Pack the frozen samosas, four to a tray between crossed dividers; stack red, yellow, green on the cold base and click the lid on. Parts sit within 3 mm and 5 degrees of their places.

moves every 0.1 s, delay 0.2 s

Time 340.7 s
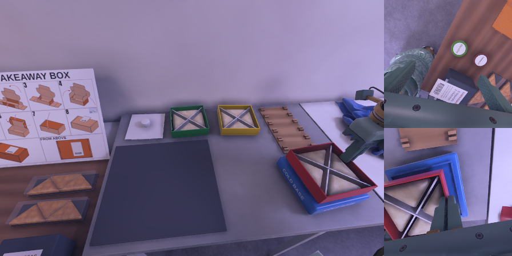C545 R601589317497600499598503519002e635541253 L383576235500600500464500593110e378542166 E479546

hold
hold
hold
R500499503499500502500
R501500506498500503500
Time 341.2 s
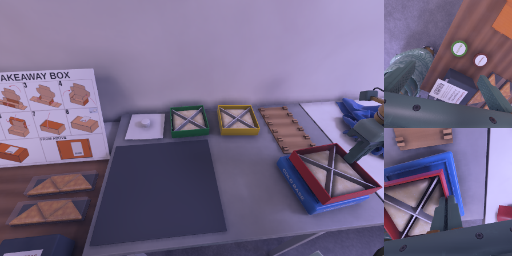C545 R602589316497600499598503519002e635542252 L383576235500600500464500593110e378542166 E479546

R501502506
R501503504
R500502502498500501500
R500502501
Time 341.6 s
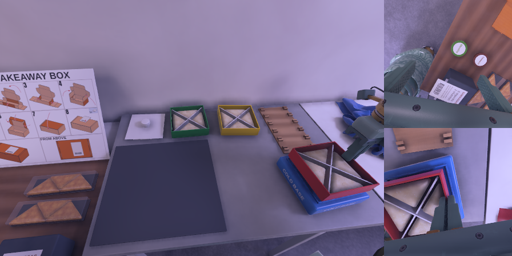C545 R603590318495600497598506519002e635542254 L383576235500600500464500593110e378542166 E479546

R500503500498500502500
R500503499
R500502499
R500502500
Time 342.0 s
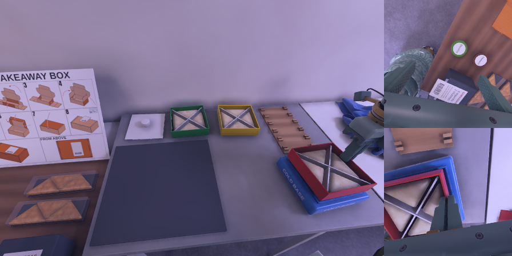C545 R603591319493600494598508519002e635541255 L383576235500600500464500593110e378542166 E479546

R501500501
R502499502
R501500501501500500500
R500501500502499499500
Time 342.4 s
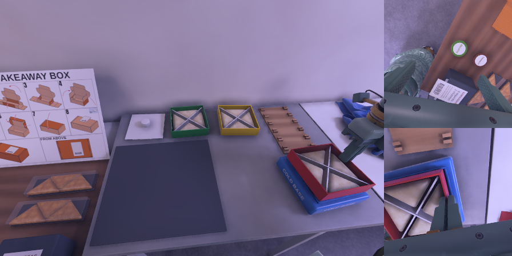C545 R603592319493600494598508519002e635541255 L383576235500600500464500593110e378542166 E479546

R499500499503500498500
R499500498503500499500
R499500498
R499501499500500500500
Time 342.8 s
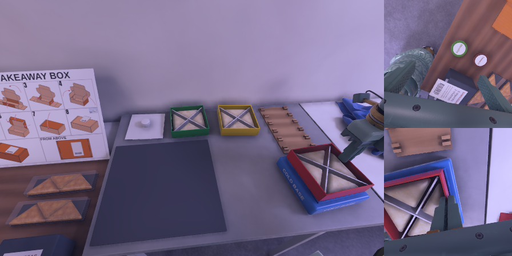C545 R603593319496600498598505519002e635542255 L383576235500600500464500593110e378542166 E479546

hold
R500500500500500499514
hold
R500500499
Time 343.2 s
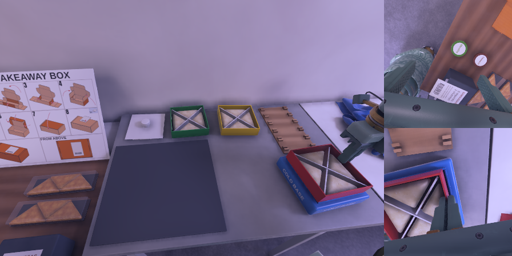C545 R603593319496600499598504519002e635542254 L383576235500600500464500593110e378542166 E479546

hold
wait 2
R500500500500500500484
hold
hold
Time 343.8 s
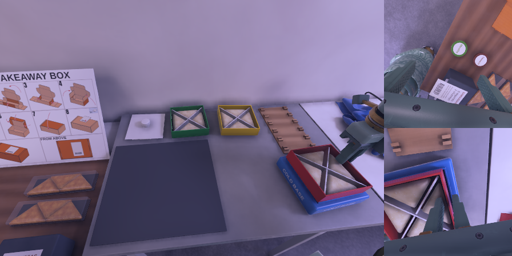C545 R603593319496600499598504519016e635542254 L383576235500600500464500593110e378542166 E479546

hold
R500498500
R500494500
R501491500
R502491500
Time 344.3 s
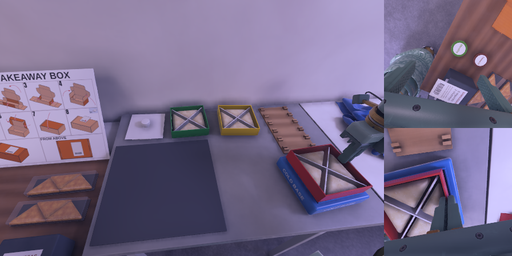C545 R603593319497600499598504519002e635542254 L383576235500600500464500593110e378542166 E479546

R502493500
hold
R500498500
hold
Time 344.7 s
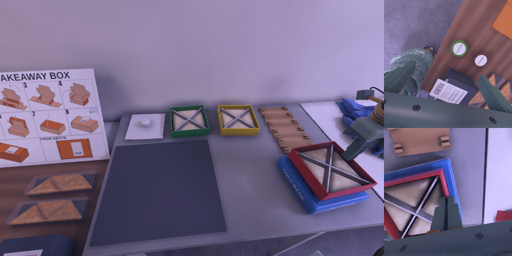C545 R604590319497600499598503519002e635541254 L383576235500600500464500593110e378542166 E479546

hold
R500498499498500502500
R501498499497500503500
R501500500497500503500e500503503
R500502500497500502500
R500503500
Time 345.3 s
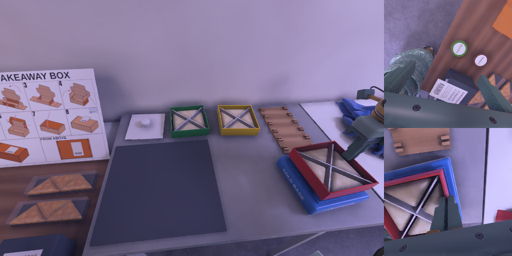C545 R604590319495600497598505519002e635541254 L383576235500600500464500593110e378542166 E479546

R500502499499500501500
R500502499
R500502500
R501501501
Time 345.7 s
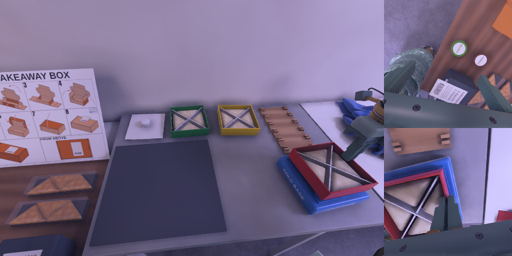C545 R604591319493600494598508519002e635541255 L383576235500600500464500593110e378542166 E479546

R502499502
R501499501501500500500
R499500500503500499500
R499501499503500499500
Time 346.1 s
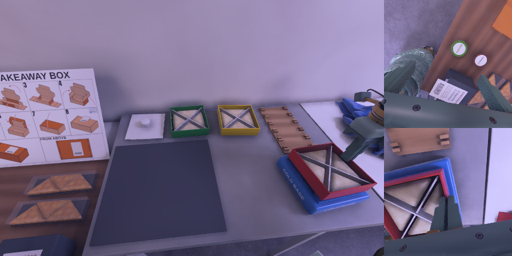C545 R604592320493600494598508519002e635541256 L383576235500600500464500593110e378542166 E479546

R499501499502500499500
hold
R500500499501500500500
R500500499
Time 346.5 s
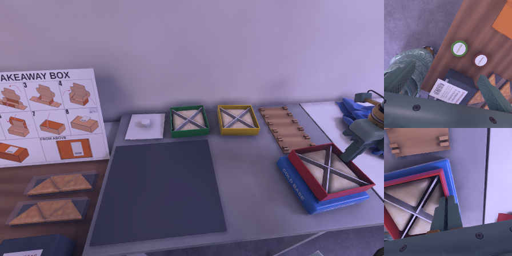C545 R604593320496600498598505519002e635542254 L383576235500600500464500593110e378542166 E479546

R500500500500500500514
hold
hold
R500500499
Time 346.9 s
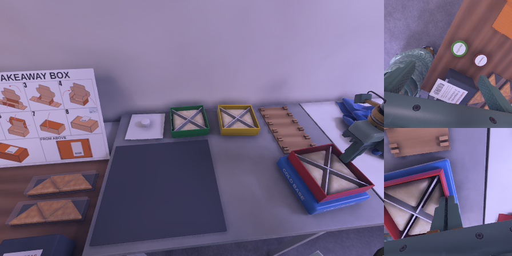C545 R604593320496600499598504520004e635542254 L383576235500600500464500593110e378542166 E479546

hold
hold
hold
R500487500
R500472500
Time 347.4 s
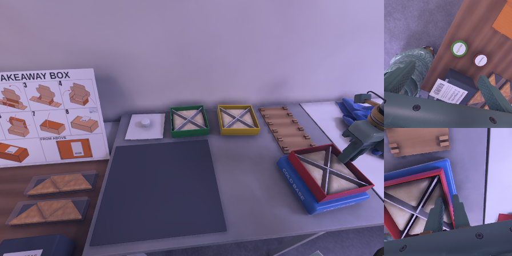C545 R604593320496600499598504520016e635542254 L383576235500600500464500593110e378542166 E479546

R500459500501500499500e500493505
R500451500501500497500e500491508
R500458500
R500470500500500498500
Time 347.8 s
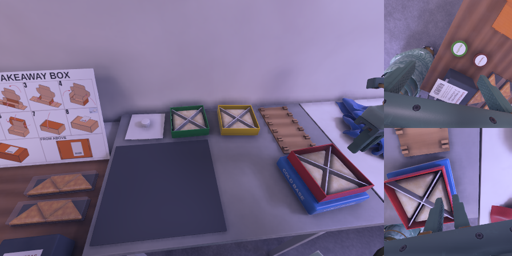C545 R604579320497600500598503519016e635540254 L383576235500600500464500593110e378542166 E479546

R500484500
hold
hold
hold
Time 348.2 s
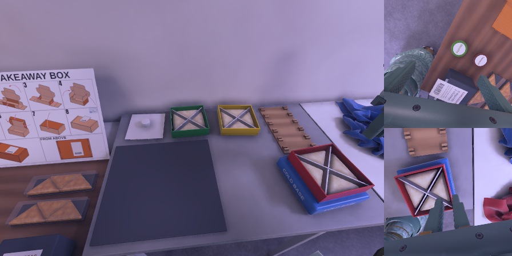C545 R604568320500600501598500519016e635536257 L383576235500600500464500593110e378542166 E479546

hold
B500500501
B500502511
B498506527
B497509543
B496512555
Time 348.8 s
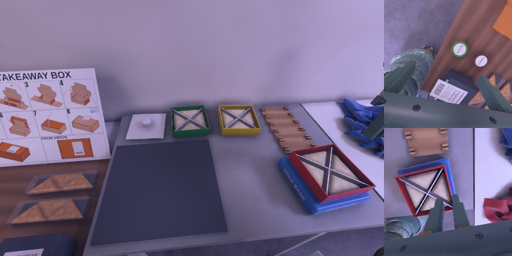C545 R604569319499600500598501519016e635536257 L383575235500600500464500593110e377542166 E479546

B496513559
B496512556
B497509546
B498506531
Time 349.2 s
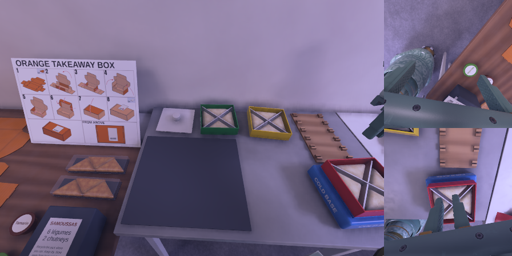C545 R604568319500600500598500519016e635536257 L383576235500600500464500593110e378542166 E479546

B499503513
hold
hold
hold
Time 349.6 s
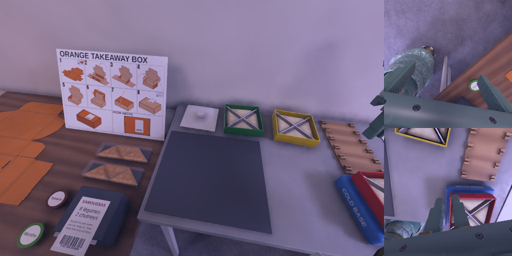C545 R604568319500600500598500519016e635536258 L383576235500600500464500593110e378542166 E479546

hold
E490500
E467500
E441500
E427500
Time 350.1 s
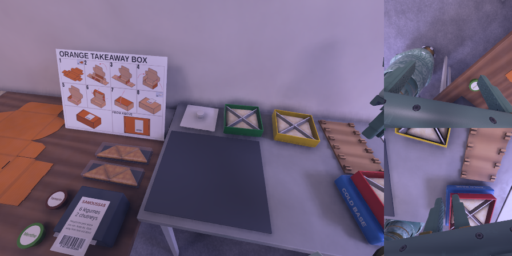C545 R603569320500600500598500520016e635536259 L383576234500600500464500593110e379542165 E479546

E436500
hold
hold
hold
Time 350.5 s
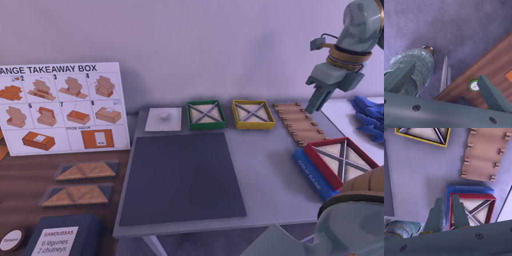C545 R576569345500600500589500545016e623536293 L387576203500600500440500580110e400542135 E464546

hold
hold
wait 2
R497504503500509500500
R493509507500519500500
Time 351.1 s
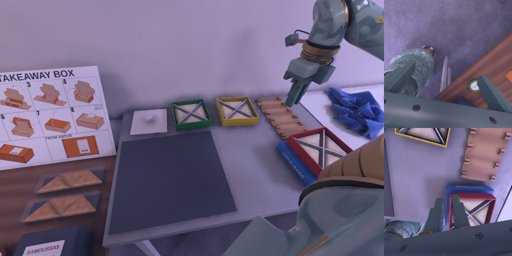C545 R569569349499600500586500551016e619536301 L389576196500600500435500576110e407542129 E460546

R489514511500530500500
R486519513501539500500
R485521515501544500500e491508516 Le501500500
R484521516501546500500
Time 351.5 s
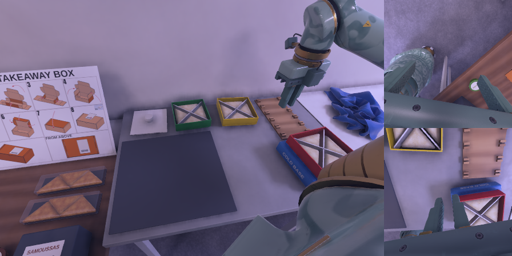C545 R566572352500600500597500525016e617537304 L389576196500600500435500576110e407542129 E460546

R484522517501547500500
R484522516501547500500
R483522516501548500500
R484522516501547500500
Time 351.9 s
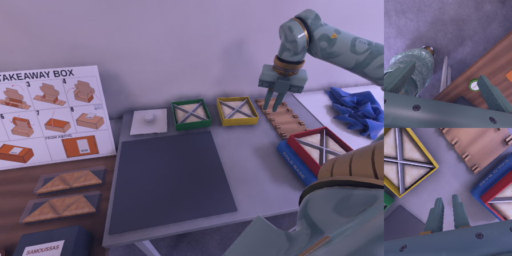C545 R559582359500600500591500458016e613538311 L389575196500600500435500576110e407541129 E460546

R485521515501545500500
R486520514501542500500
R488515511501532501500
R492509507501521501500
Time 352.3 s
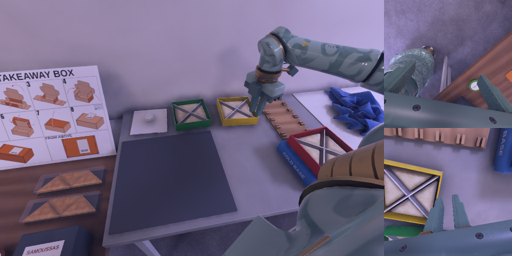C545 R552591366501600500541500409016e607536319 L389575196500600500435500576110e407541129 E460546

R497504503500511500500
R500501500500503500500
R500500500
hold
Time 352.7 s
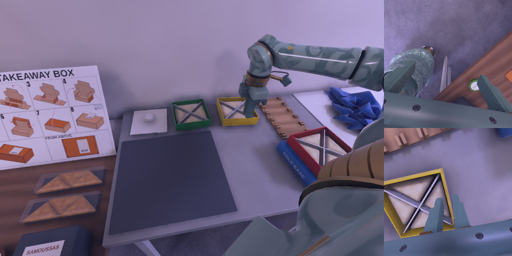C545 R549596370501600500507500400016e603534323 L389575196500600500435500576110e407541129 E460546

hold
hold
R499507500500500501500
R499514500
R499514501500500501500
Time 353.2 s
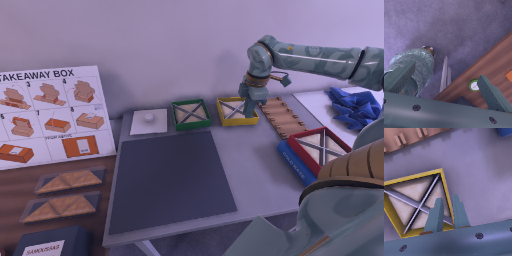C545 R549596370501600500507500400016e603534323 L389575196500600500435500576110e407541129 E460546

R500512500
hold
hold
R500500500
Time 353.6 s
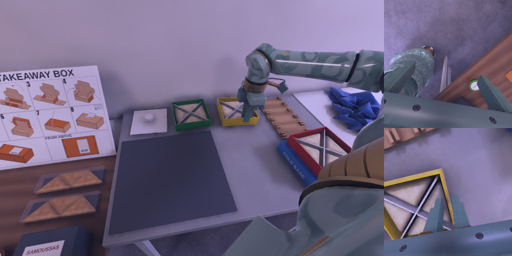C545 R548602370499600500507500400016e603535324 L389575196500600500435500576110e407541129 E460546

hold
R500500500500500500484
hold
hold
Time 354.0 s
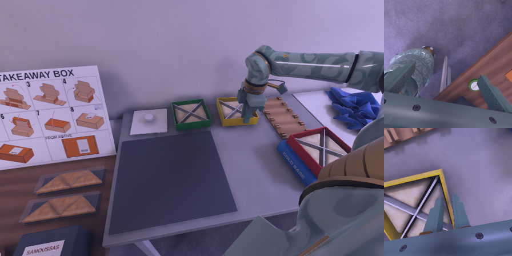C545 R548603370499600500507500400016e603535324 L389575196500600500435500576110e407541129 E460546

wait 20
R500499500
Re500500500
Re500500500
Re500500500
Re502518497
Re502528496
R500496500501500500500e501500499
R500491500e502500498
R500487500e503499497
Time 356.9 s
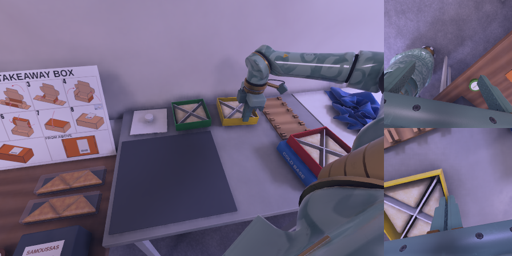C545 R548603370499600500507500400002e603535324 L389575196500600500435500576110e407541129 E460546

R500485500502500501500e503499497
R501485499e505499496
R503485497e506499495
R505486495501499500500e507499494
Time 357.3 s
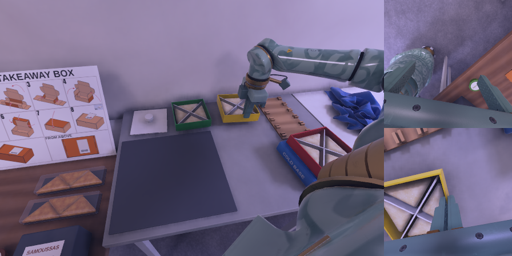C545 R548598370499600502507502400002e603535323 L389575196500600500435500576110e407542129 E460546

R506487493
R508487492501499500500
R509488491
R510489489501499500500
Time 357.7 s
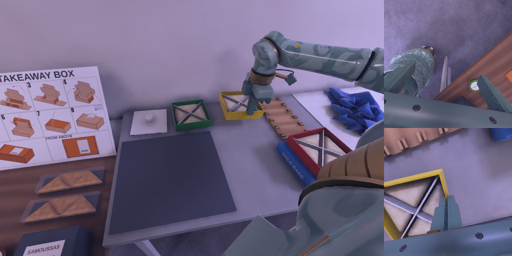C545 R550593368499600502508502400002e606535321 L389576196500600500435500576110e407542129 E460546

R512489488
R513490487501498500500e501563486 Le499500500
R514491486e500563486
R509488482500497502500e501550485 Le499503500
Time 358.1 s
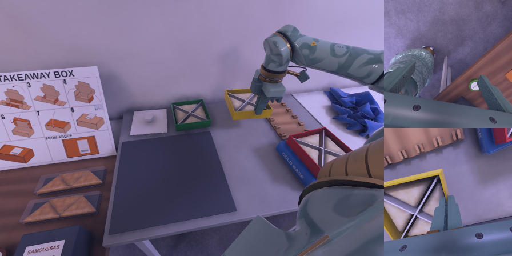C545 R556588363500600503509503400002e610536315 L389576196500600500435500576110e407541129 E460546

R507488478500496503500e504529484
R511491481500497501500e508507484
R515492485e510496484
R515491486500499499500e511496483
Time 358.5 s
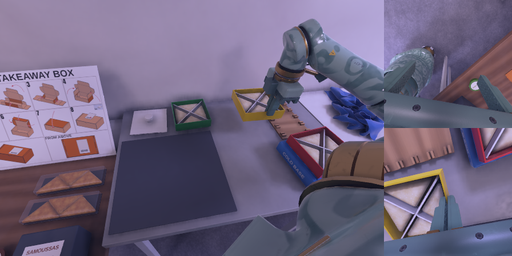C545 R561584356498600504512504401002e613551308 L389575196500600500435500576110e407542129 E460546

R515491484500498500500e510496482
R515492484500498500500e511494480
R517493483500498500500
R518494481500498500500
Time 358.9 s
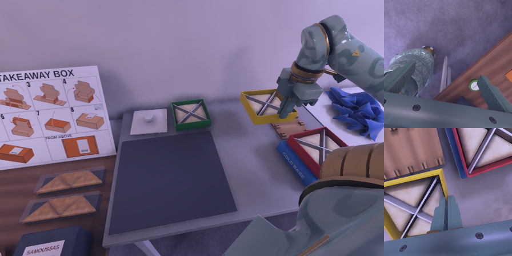C545 R568581350498600503515504401002e617551301 L389575196500600500435500576110e407542129 E460546

R519495480500498500500
R519497480500498499500
R518498481500498500500
R517499482500498500500
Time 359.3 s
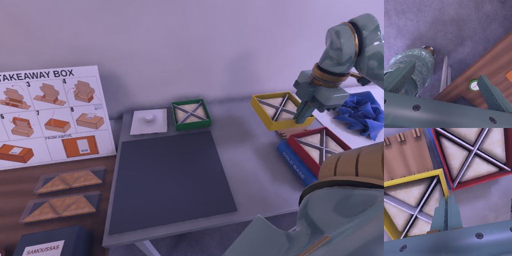C545 R576579341498600503518503402002e621549290 L389575196500600500435500576110e407542129 E460546

R517499483501498500500
R517499483501498500500e503504473
R515498484500498500500
R514498485
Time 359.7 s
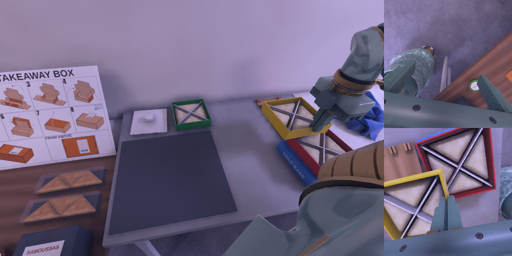C545 R584579333498600503521504402002e624549278 L389575196500600500435500576110e407542129 E460546

R515499485500499500500
R514499485501498500500
R514499485
R514499486500499500500
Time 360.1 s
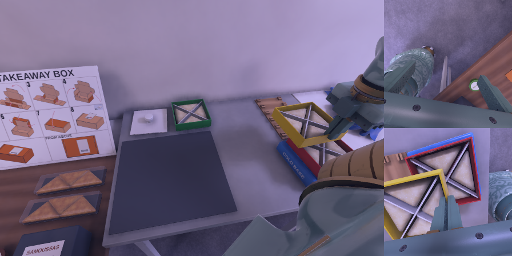C545 R590579327498600503523503403002e625549267 L389575196500600500435500576110e407542129 E460546

R513499486500499500500
R512499487500499500500
R512499488500499500500e497502482
R510500490501499500500
